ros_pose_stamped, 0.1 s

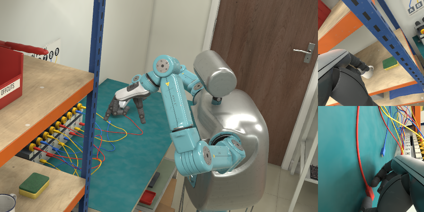R 470 -630 780, 52 -20 -83, 36 93 0, 13, tips 17 27 106, 17 66 107, 6 44 75. L 475 300 1273, 0 0 -100, -100 0 0, 72, tips 15 12 123, 16 -105 124, 6 -44 74. Base. Camera 565 1471 1938, -14 -88 -46, -99 9 14
right_pose: {position: {x: 0.4701, y: -0.6300, z: 0.7799}, orientation: {x: 0.173, y: 0.940, z: -0.055, w: 0.289}}
right_gripper: {position: 0.0134}
right_thumb: {thumb_x: 0.0171, thumb_y: 0.0267, thumb_z: 0.1063}
right_index: {index_x: 0.0174, index_y: 0.0663, index_z: 0.1073}
right_middle: {middle_x: 0.0065, middle_y: 0.0439, middle_z: 0.0746}
left_pose: {position: {x: 0.4753, y: 0.3000, z: 1.2726}, orientation: {x: 0.707, y: -0.707, z: 0.000, w: 0.002}}
left_gripper: {position: 0.0719}
left_thumb: {thumb_x: 0.0152, thumb_y: 0.0123, thumb_z: 0.1230}
left_index: {index_x: 0.0155, index_y: -0.1054, index_z: 0.1238}
left_middle: {middle_x: 0.0061, middle_y: -0.0438, middle_z: 0.0743}
base: {forward: 0.0000, left: 0.0000, turn_left: 0.000}

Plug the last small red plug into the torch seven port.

right_pose: {position: {x: 0.4703, y: -0.6299, z: 0.7798}, orientation: {x: 0.173, y: 0.940, z: -0.056, w: 0.289}}
right_gripper: {position: 0.0112}
right_thumb: {thumb_x: 0.0171, thumb_y: 0.0297, thumb_z: 0.1063}
right_index: {index_x: 0.0174, index_y: 0.0643, index_z: 0.1073}
right_middle: {middle_x: 0.0065, middle_y: 0.0439, middle_z: 0.0747}
left_pose: {position: {x: 0.4752, y: 0.3001, z: 1.2725}, orientation: {x: 0.707, y: -0.707, z: 0.000, w: 0.002}}
left_gripper: {position: 0.0720}
left_thumb: {thumb_x: 0.0152, thumb_y: 0.0120, thumb_z: 0.1231}
left_index: {index_x: 0.0159, index_y: -0.1057, index_z: 0.1242}
left_middle: {middle_x: 0.0061, middle_y: -0.0438, middle_z: 0.0742}
base: {forward: 0.0001, left: 0.0002, turn_left: 0.000}
